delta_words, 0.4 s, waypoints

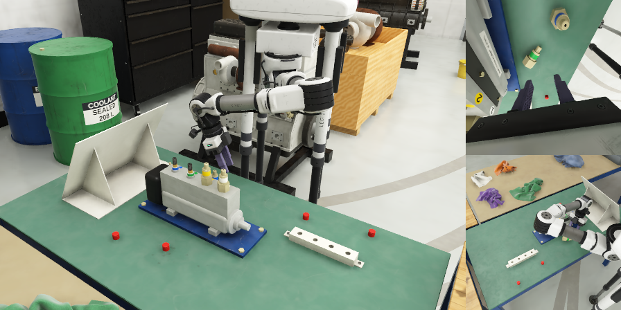R -12 675 1143, 36 93 -11, 29 0 96, 42. Base. Camera 809, 1 48 87, 100 -1 0

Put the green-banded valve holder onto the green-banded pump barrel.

R down 32 near 2 tipnear 6 cw 36 tipright 8 B500500500
